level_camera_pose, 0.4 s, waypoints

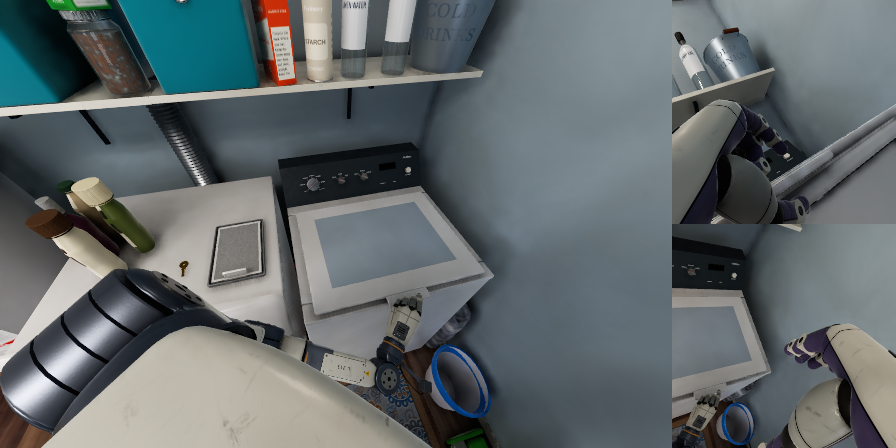R 97 -15 165, 0 100 0, 54 0 84, 96, tips 15 -12 123, 21 106 124, 4 106 125, -13 107 122, -28 104 102. L 243 674 289, 46 45 77, -23 89 -39, 27, tips 15 -18 124, 15 -77 125, 6 -43 74, -10 -40 66, -21 -39 60. Base. Head 33 47. Camera 1646, 0 73 68, 100 0 0
R524496291500600500554500584096t500500500i500500500m500500500r500500500l500500500 L561668322546545577477589461027t500500500i500500500m500500500r500500500l500500500 B500500500 E500500

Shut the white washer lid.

L563666311546545577477589461029t500501500l501500499
